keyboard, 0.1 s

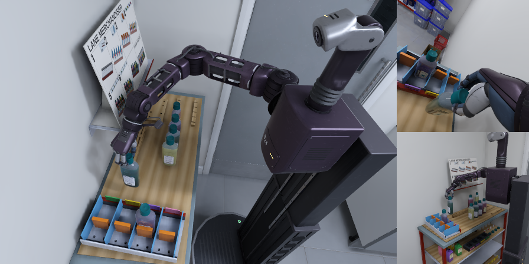R -156 697 495, 0 100 1, -47 1 -88, 27, tips 13 16 105, 20 55 105, 5 57 106, -8 36 47, -18 35 43. Base. Camera 954, 9 73 68, 99 -12 0

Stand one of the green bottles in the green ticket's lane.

> a11 r1 s15 q1 x15
